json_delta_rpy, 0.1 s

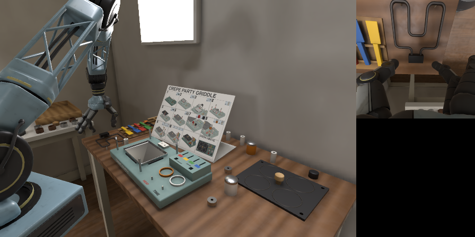R 706 306 72, -2 1 -100, -87 49 2, 86, tips 0 -56 176, 30 125 157, 0 53 178, -30 125 157. Base. Camera -105 -478 484, 87 36 -34, 38 -93 -3

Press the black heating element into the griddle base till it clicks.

{"arm": {"position": {"x": 0.5, "y": -0.1, "z": 0.0}, "rotation": {"roll": -0.1, "pitch": 0.1, "yaw": 0.1}}}
